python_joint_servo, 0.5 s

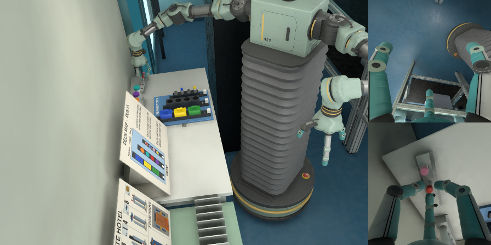R joints 45 78 -74 46 125 -75 -101, 310 -743 56, 0 0 -100, 8 100 0, 22, tips 0 -19 147, 17 9 147, -16 9 147. L joints 84 65 -75 105 -133 124 -93, 455 381 272, 0 0 -100, 0 -100 0, 142, tips 0 82 147, 71 -41 147, -71 -41 147. Torso joints 511. Base. Camera 1297 593 1136, -51 -53 -67, -65 75 -11
right.servo_j([0.787, 1.365, -1.286, 0.810, 2.185, -1.314, -1.754])
right.gripper.move(0.022)
right.move_thumb(0.000, -0.019, 0.147)
right.move_index(0.017, 0.009, 0.147)
right.move_middle(-0.016, 0.009, 0.147)
left.servo_j([1.458, 1.130, -1.307, 1.833, -2.328, 2.160, -1.627])
left.gripper.move(0.142)
left.move_thumb(0.000, 0.082, 0.147)
left.move_index(0.071, -0.041, 0.147)
left.move_middle(-0.071, -0.041, 0.147)
torso.move(0.511)
base.move(0.000, 0.000, 0.000)

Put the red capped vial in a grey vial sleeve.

right.servo_j([0.779, 1.359, -1.286, 0.803, 2.184, -1.305, -1.761])
right.gripper.move(0.019)
right.move_thumb(0.000, -0.016, 0.147)
right.move_index(0.014, 0.008, 0.147)
right.move_middle(-0.014, 0.008, 0.147)
